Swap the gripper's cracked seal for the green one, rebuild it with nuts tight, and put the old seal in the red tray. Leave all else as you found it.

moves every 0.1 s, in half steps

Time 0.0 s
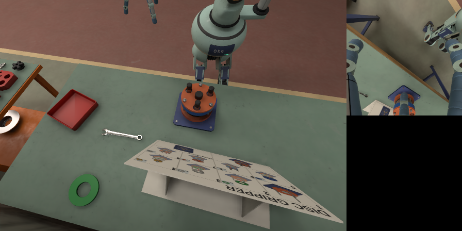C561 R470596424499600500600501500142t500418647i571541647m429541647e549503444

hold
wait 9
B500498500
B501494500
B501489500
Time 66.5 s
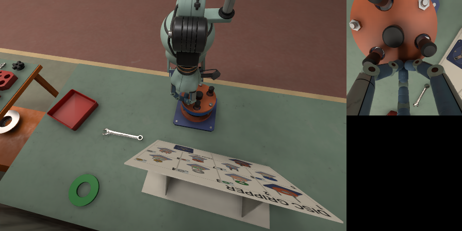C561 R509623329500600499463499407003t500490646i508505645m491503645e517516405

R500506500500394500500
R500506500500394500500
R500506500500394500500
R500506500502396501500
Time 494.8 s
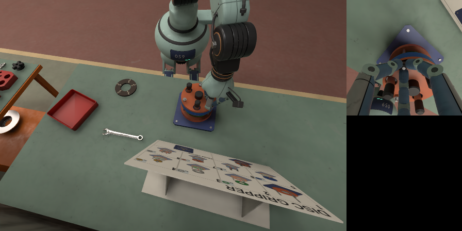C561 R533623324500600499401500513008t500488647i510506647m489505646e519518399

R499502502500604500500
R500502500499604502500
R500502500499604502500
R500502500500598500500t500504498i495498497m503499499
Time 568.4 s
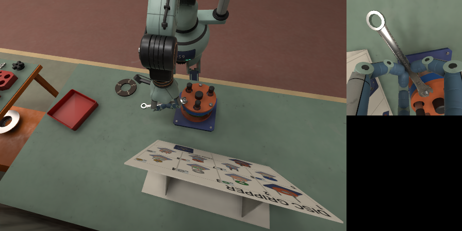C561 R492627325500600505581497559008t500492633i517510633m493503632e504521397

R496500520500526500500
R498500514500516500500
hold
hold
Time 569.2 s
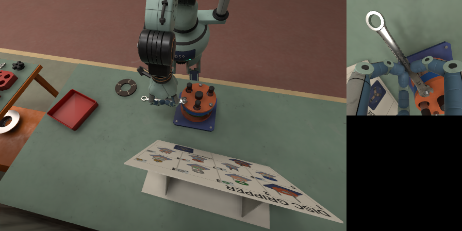C561 R491627329501600504592498539008t500492633i517510633m493502632e504519399

R501498523501528498500
R502500521501528498500
R502500521500524500500
R501500517502516501500
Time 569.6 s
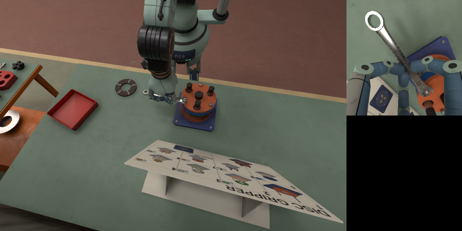C561 R492627332502600503598497522008t500491633i517510633m493502632e504517401

R501500511
hold
hold
R503500516500514500500
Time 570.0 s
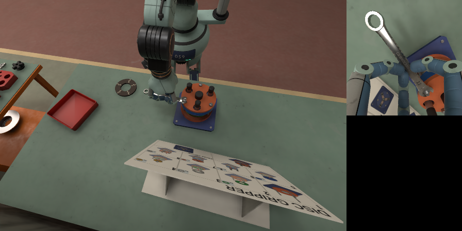C561 R492627332502600504598497519008t500491633i517510633m493502632e504517402

R505500525500528500500
R508500528500534500500
R509498526500532500500
R508498521501520498500
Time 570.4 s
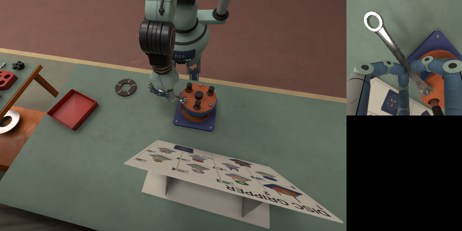C561 R492626336503600503600497498008t500491633i517509633m493502633e505515405

R506500514503508499500
hold
hold
R505500512500508500500
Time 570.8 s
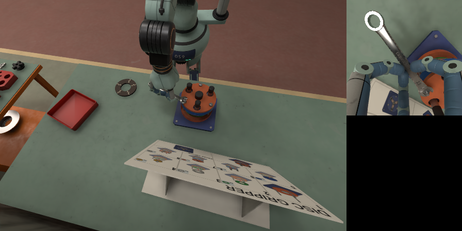C561 R493627336503600503600497494008t500491633i517510633m493502633e505514405

R507500517500516500500
R509500518500518500500
R511500518501518498500
R510500520503520499500
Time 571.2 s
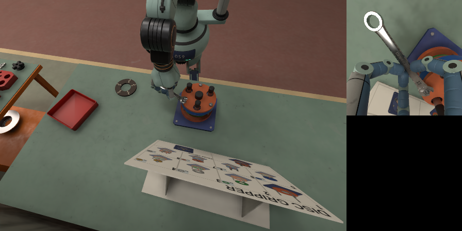C561 R494627338504600502598496481008t500491633i517509633m493502633e505513406

R511500518502518501500
R510500516500512500500
hold
hold
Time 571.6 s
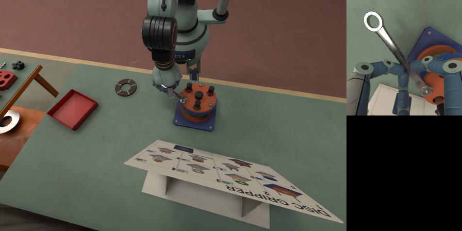C561 R495627340504600502596497474008t500491633i517509633m493502633e506513408

hold
R503500505503492499500
R499500502503486499500
R499500497500484500500
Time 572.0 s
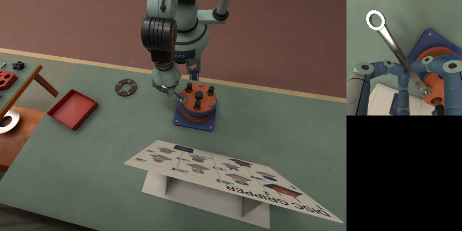C561 R494627339504600503598496480008t500491633i517510633m493502632e505513407

R497500497500484500500
R497498497500490500500
hold
R500500500
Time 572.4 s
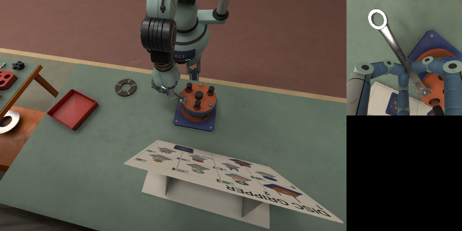C561 R494627339504600503599497486008t500492633i517510633m493502632e505514406

hold
R500500500
R493500502
R487500506
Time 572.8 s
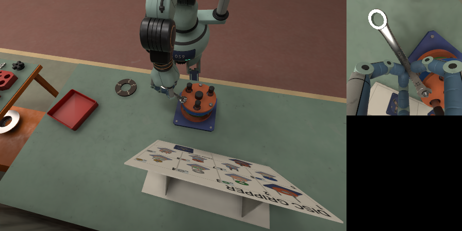C561 R493627339504600503599497486008t500492633i517510633m493502632e505514406

R485500508
R485498508
R485496508
R485496508
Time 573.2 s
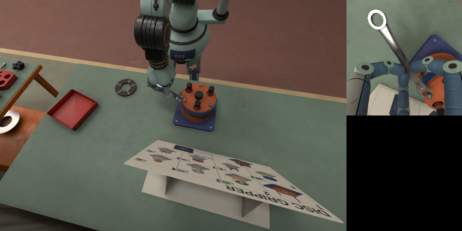C561 R490626341504600503599497486008t500492633i517510633m493502632e504513407

hold
hold
hold
R492500480501476498500
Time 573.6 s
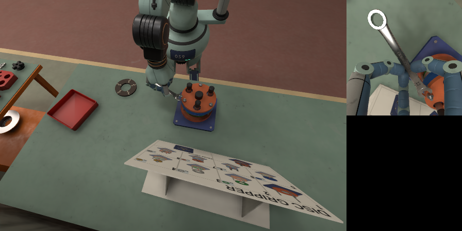C561 R489626341504600503599496488008t500492633i517510633m493502632e504513408

R484500463503452497500
R485500455503444499500
R490500453500444500500
R496500453498442499500
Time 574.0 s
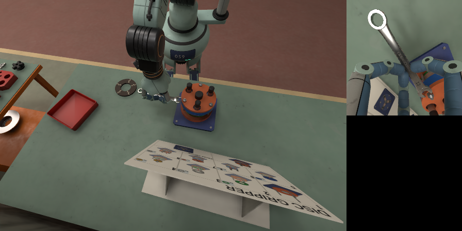C561 R486626331503600506595496529008t500492633i517510633m493502632e502518400

R502500454498442499500
R506500454500444500500
R510500455500444500500
R516500457500444500500
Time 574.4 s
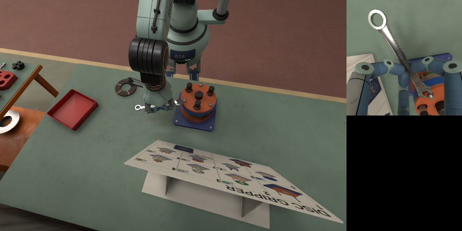C561 R487626321500600507574495567008t500492633i517510633m493502632e502524394

R519500462498448499500
R514502477498468499500
hold
R500500500
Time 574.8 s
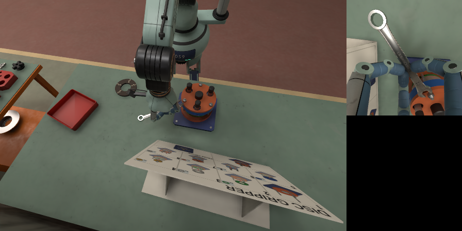C561 R490626317499600506560496580008t500492633i517510633m493502632e503526390

hold
hold
hold
R504500501500498500500
R507502504498498499500
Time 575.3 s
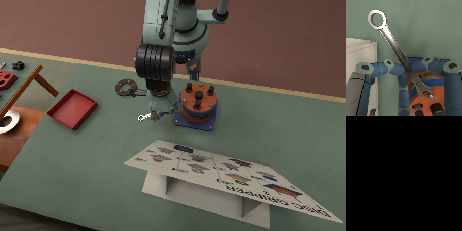C561 R490626317499600506559496580008t500492633i517510633m493502632e503526391

R507502504498498499500
R506500506
R506500506
R507500504
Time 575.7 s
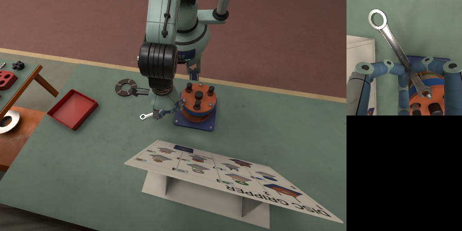C561 R492627318499600505559496581008t500492633i517510633m493502632e504525392

R505498504
hold
R500500500
hold
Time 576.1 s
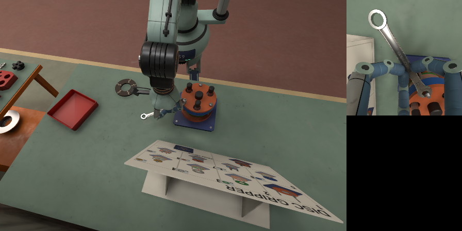C561 R492627319499600505559496581008t500492633i517510633m493502632e504525392

hold
hold
R503498503
R506498506
R508500507
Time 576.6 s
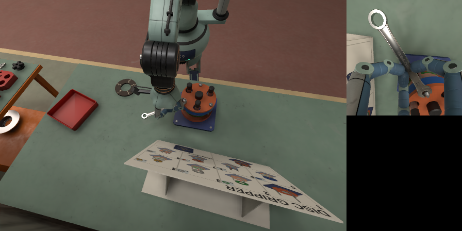C561 R493627319499600505559496581008t500492633i517510633m493502632e505524393

R508500507
R503500509500508500500
R499500510500514500500
R495500509500516500500
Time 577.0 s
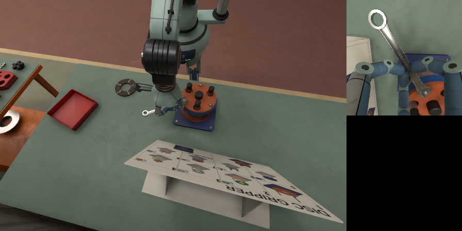C561 R493627321499600505564496577008t500492633i517510633m493502632e505523394

R495500509500518500500
R494498511500518500500
R494500513502518501500
R494500517502518501500
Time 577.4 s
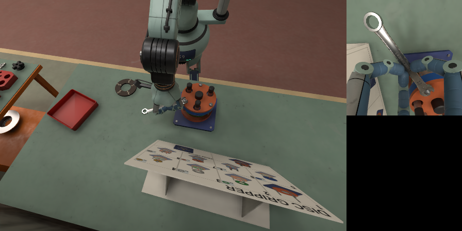C561 R493627322500600505573497568008t500491633i517509633m493502632e505522395

R494500519502516501500
hold
R496500513501504498500
hold
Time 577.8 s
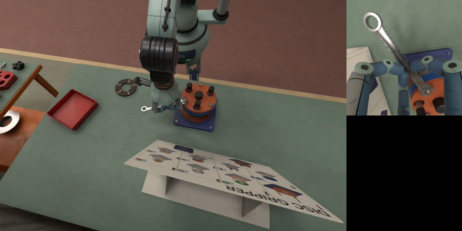C561 R493627323501600505577496564008t500491633i517509633m493502633e504522395

hold
R495500515502508501500
R494500519502514501500
R493500521500516500500
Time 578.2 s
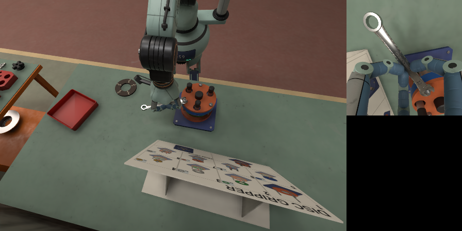C561 R492627324500600505581497559008t500491633i517509633m493502633e504521396

R493500521500516500500
R496500518503510499500
hold
hold
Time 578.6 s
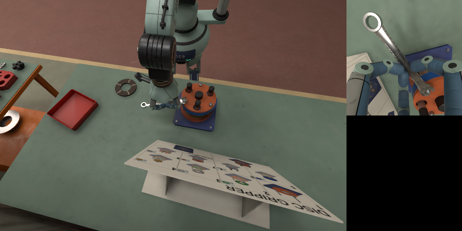C561 R492627325501600505584496554008t500491633i517509633m493502633e504521397

R496500511500502500500
hold
hold
R497500516503508499500
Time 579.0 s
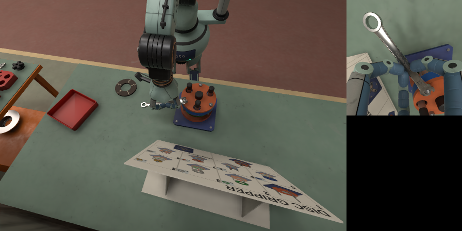C561 R492627325501600505585497553008t500491633i517509633m493502633e504520397

R496500520503514499500
R497500522502516501500
R497500522502516501500
R498500520
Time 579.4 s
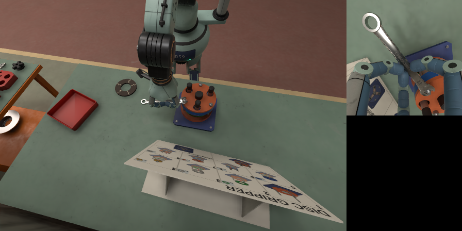C561 R492627327502600505590496544008t500491633i518509633m493502633e504520398

R497500516501504498500
R498500514
hold
hold
R499500510502496501500
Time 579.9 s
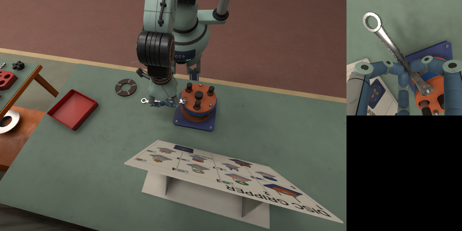C561 R492627327502600505590496543008t500491633i517509633m493502633e504519398

R498500506502490501500
R499500502500486500500
R501500498501486498500
R501500496500486500500
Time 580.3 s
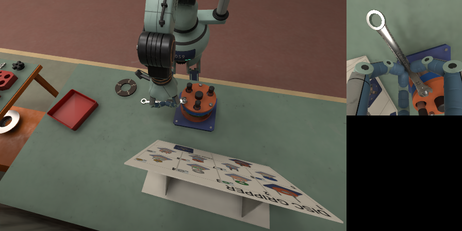C561 R492627327502600505586496551008t500491633i517510633m493502633e504520397

R502500494500486500500
hold
R501500498
hold
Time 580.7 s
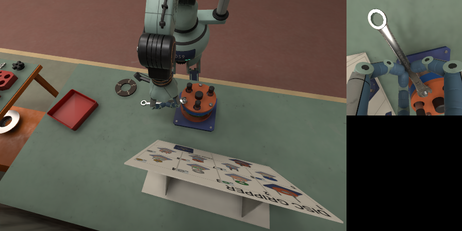C561 R492627326501600505583496556008t500492633i517510633m493502632e504521397

hold
R494498498
R487498496
R483500494
R483500494
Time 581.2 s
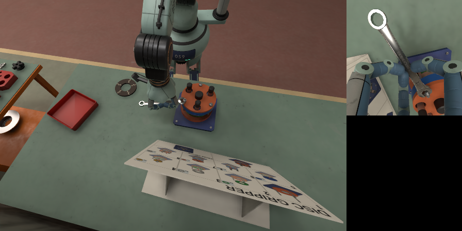C561 R490627325501600505583496556008t500492633i517510633m493502632e503521396

R483498494
R485496495
R490498497
hold
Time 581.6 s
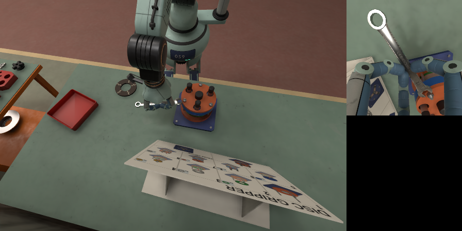C561 R487626324501600505583496556008t500492633i517510633m493502632e502522395

hold
hold
R500474500
R501448503501502503500
R513438517502512501500
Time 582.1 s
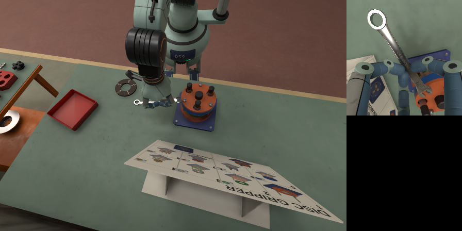C561 R486621324500600506583497556008t500492633i517510633m493502632e503520397

R531444535502526501500
R547464555500552500500
R558486569500576500500
R560498574501588498500
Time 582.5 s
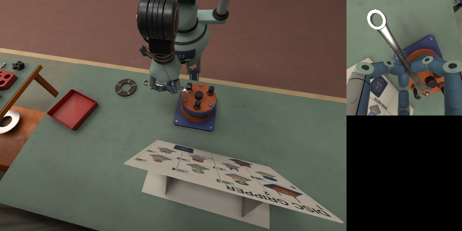C561 R496613335503600505598496522008t500492633i517510633m493502632e507512409

R562500575503592499500
R562498576503590499500
R562498576500590500500
R562500576500592500500
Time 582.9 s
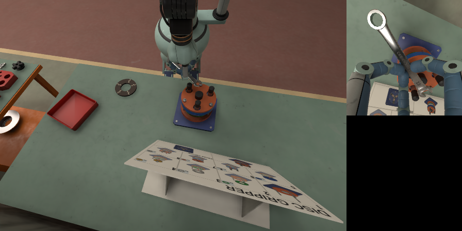C561 R510613351506600501589495455008t500492633i517510633m493502632e511504424

R562500575503590499500
R560504574503590499500
R558512569501584498500
R540534551501554498500
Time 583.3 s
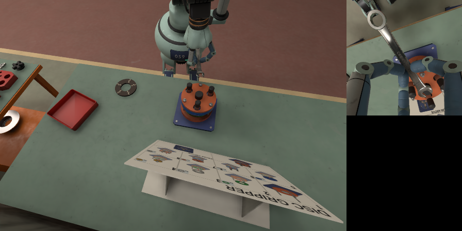C561 R523614367506600497543495410008t500492633i517510633m493503632e512500439

R522552528501522498500
R510554509
R503544503
R499524502
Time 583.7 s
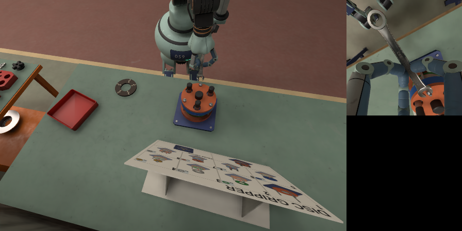C561 R526624371506600497534495406008t500492633i517510633m493503632e513501434

R500508500
hold
hold
R499502496
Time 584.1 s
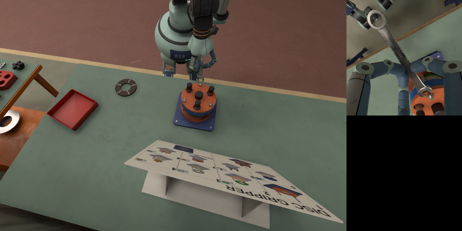C561 R526626371507600497534494406008t500492633i517510633m493503632e513502433

R498502493502500501500
R499502491
R501502490
R502500488
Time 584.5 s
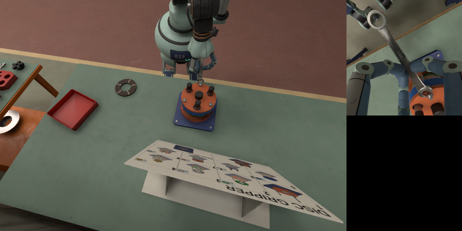C561 R526627369506600498534495406008t500492633i517510633m493503632e513502431

R501500490
R500500494
hold
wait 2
R501498496
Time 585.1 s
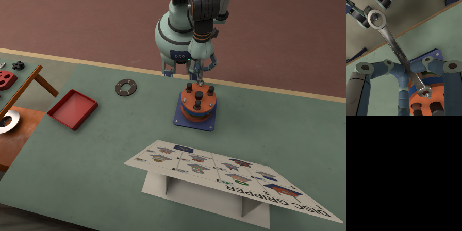C561 R526627367506600497534495406008t500492633i517510633m493503632e513502430

R501500490
R500500487
R501500490
R508500494500512500500
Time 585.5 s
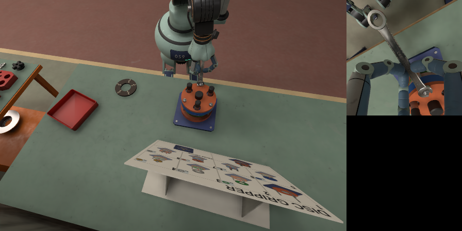C561 R526627365506600497534495406008t500492633i517510633m493503632e513503428

R516500497500524500500
R520498498500530500500
R518498495500530500500
R518500495498530499500
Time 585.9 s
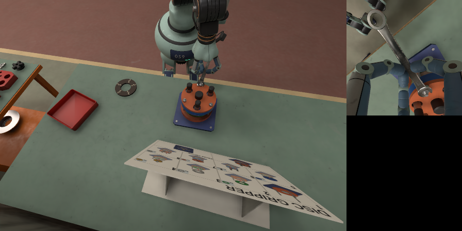C561 R530627365506600496514496401008t500492633i517510633m493502632e514503428

R519500493498530499500
R517500493501530498500
R515500492501526498500
R510500495500518500500
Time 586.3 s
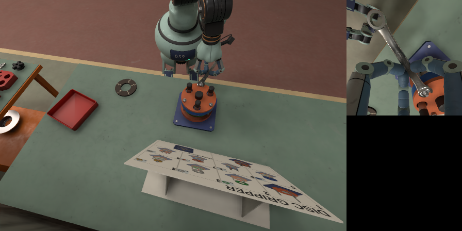C561 R534627363506600495493495400008t500492633i517510633m493502632e515503427

hold
hold
hold
R508500494500512500500
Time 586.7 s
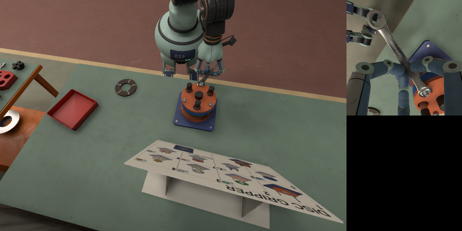C561 R534627363505600495489495401008t500492633i517510633m493502632e515504427

R516500490500526500500
R519500487500532500500
R518498485500534500500
R518498485500534500500
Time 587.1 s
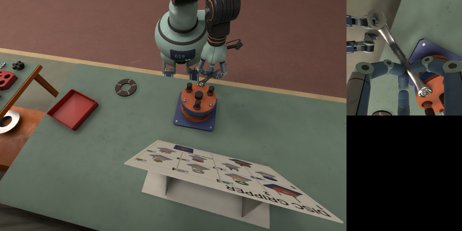C561 R537627361504600494468496406008t500492633i517510633m493502632e516504425

R516500484500532500500
R510500489498520499500
hold
hold
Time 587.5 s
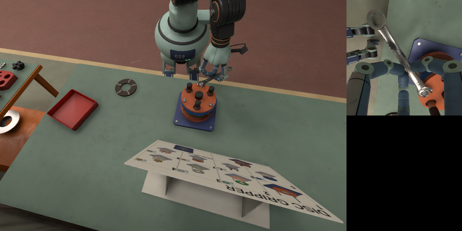C561 R539627359504600493453495412008t500492633i517510633m493502632e517505424

R505500491500512500500
R511500485500526500500
R512500481500530500500
R511500480500530500500
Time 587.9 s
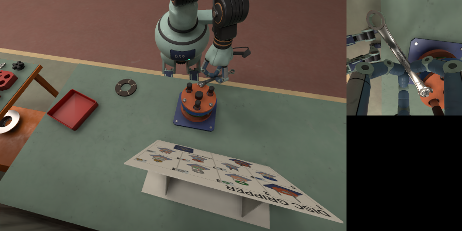C561 R541627357503600493441496420008t500492633i517510633m493502632e518505422

R511498480500530500500
R509498480500528500500
R507500485500518500500
hold
